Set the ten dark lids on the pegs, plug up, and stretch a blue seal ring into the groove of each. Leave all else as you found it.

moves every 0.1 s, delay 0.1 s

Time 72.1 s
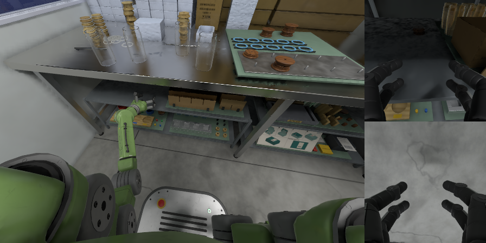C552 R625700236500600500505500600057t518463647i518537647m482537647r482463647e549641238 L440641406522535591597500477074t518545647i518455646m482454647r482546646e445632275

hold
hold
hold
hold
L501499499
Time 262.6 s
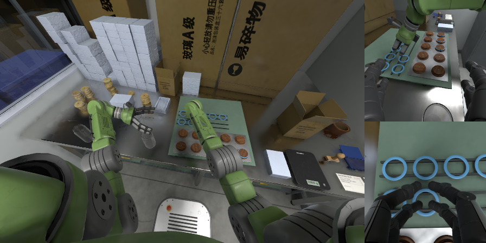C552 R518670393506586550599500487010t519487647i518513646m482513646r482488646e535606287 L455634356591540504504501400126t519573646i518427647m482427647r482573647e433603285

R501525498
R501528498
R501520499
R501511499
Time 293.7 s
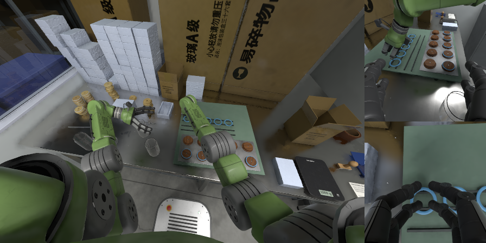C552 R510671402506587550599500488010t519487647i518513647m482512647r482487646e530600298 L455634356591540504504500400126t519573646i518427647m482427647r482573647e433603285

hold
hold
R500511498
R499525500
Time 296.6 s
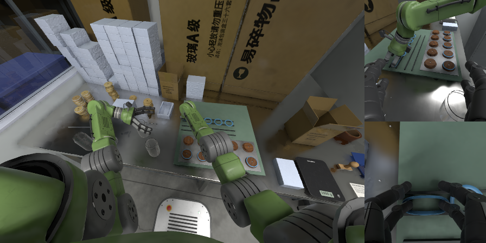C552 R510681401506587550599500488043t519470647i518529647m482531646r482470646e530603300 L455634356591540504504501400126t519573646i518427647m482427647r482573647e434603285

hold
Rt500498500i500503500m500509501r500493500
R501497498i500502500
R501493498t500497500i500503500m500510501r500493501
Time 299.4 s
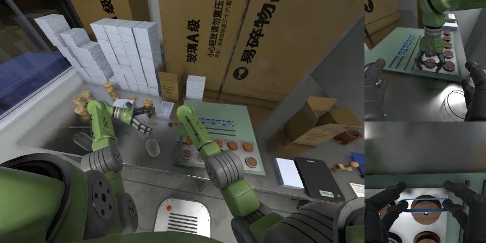C552 R498677352491600501512500599060t519462647i518538647m482538647r482462647e533602280 L455634356591540504504501400126t519573646i518427647m482427647r482573647e434603285

R502509498500500500500r500495500
R505503498
R507499498
R508497498500500502500
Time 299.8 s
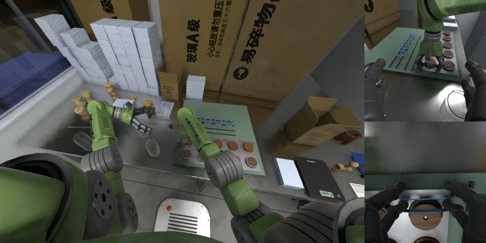C552 R499680352491600501512500599060t519462647i518538647m482538647r482462646e533604281 L455634356591540504504501400126t519573646i518427647m482427647r482573647e434603285

R509497498m500506500
R510497498500500503500
R511497498
R512498497501500503500
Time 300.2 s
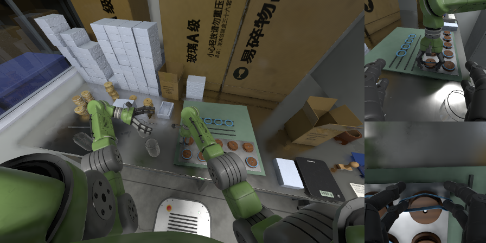C552 R503679352488599501512500599060t519462647i518538647m482539647r482462646e535604279 L455634356591540504504500400126t519573646i518427647m482427647r482573647e434603285

R513498497501500503500
R514497497501500504500m500505500
R513497497500500504500
R514497497500500503500
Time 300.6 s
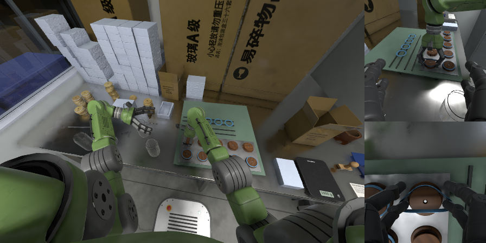C552 R507678351483599502512500599060t519462647i518538647m482538647r482462646e539605277 L455634356591540504504501400126t519573646i518427647m482427647r482573647e434603285

R514496498500500503500
R515496497501500504500r500494501
R514495497501500505500
R513495497501500506500
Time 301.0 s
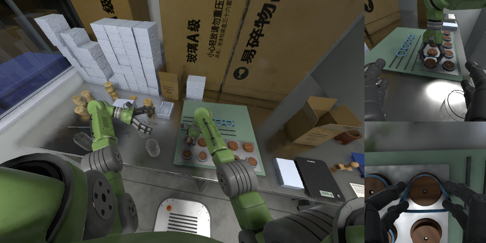C552 R512677350477597503512500599060t519462647i518538647m482538647r482463647e542605274 L455634356591540504504500400126t519573646i518427647m482427647r482573647e434603285

R511495499501500507500
R508496499501500507500
R506497499501500506500
R504497499501500506500
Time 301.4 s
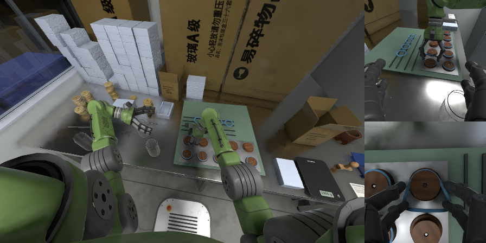C552 R515676350468595504512500599060t519462647i518538647m482539647r482460647e545606272 L455634356591540504504500400126t519573646i518427647m482427647r482573647e434603285

R502497499501500507500m500499500r500502500
R502498499501500508500m500496500r500504499
R502498499501500509500
R503499498501500511500
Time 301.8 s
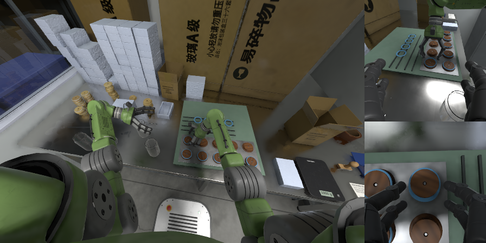C552 R515675350458591505512500599060t519462647i518538647m482540647r482460647e547606271 L455634356591540504504501400126t519573646i518427647m482427647r482573647e433603285

R506499498501500514500r500501500
R508500498502500517500r500501500
R506499499502500513500
hold
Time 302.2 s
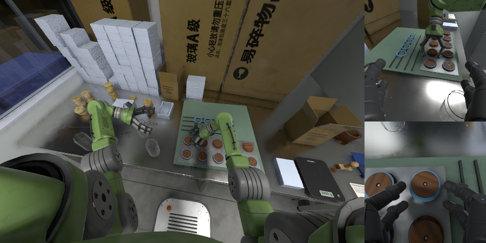C552 R517675350441580507512500599060t519462647i518538647m482539647r482461646e551608270 L455634356591540504504501400126t519573646i518427647m482427647r482573647e433603285

R501499499
hold
hold
hold
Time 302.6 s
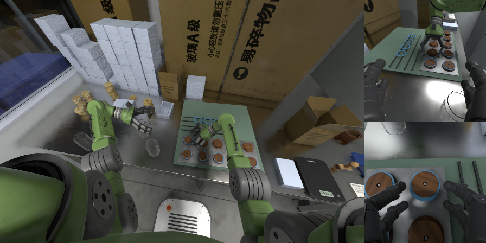C552 R517674350439579507512500599060t519462647i518538647m482539647r482462647e552609270 L455634356591540504504501400126t519573646i518427647m482427647r482573647e433603285

R500499499
R499499499
hold
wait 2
R502499506500500499500
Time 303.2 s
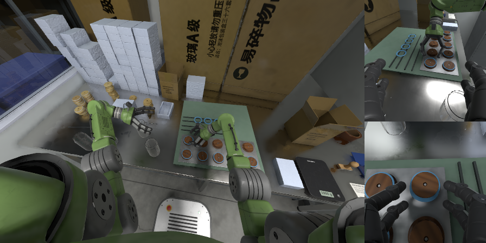C552 R517674350439579507512500599060t519462647i518538647m482539647r482462647e552609270 L455634356591540504504501400126t519573646i518427647m482427647r482573647e433603285

R504499513500500497500
R505499516500500497500
R505501515500500497500
R504508509
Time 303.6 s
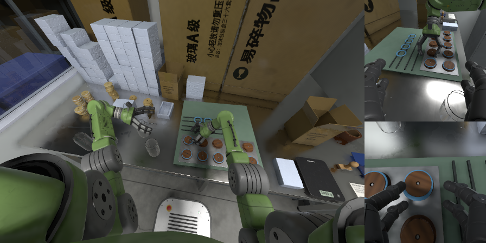C552 R518674355441581507512500599060t519462647i518538647m482539647r482462647e552608275 L455634356591540504504501400126t519573646i518427647m482427647r482573647e433603285

R501513503
R497511499
R494503501
R495498501
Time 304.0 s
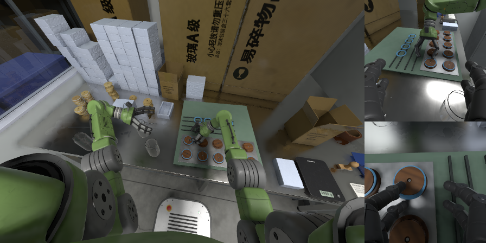C552 R518679357442582507512500599060t519462647i518538647m482539647r482462646e551609278 L455634356591540504504501400126t519573646i518427647m482427647r482573647e433603285

R497497500
R499495499
R499494499
R500493499
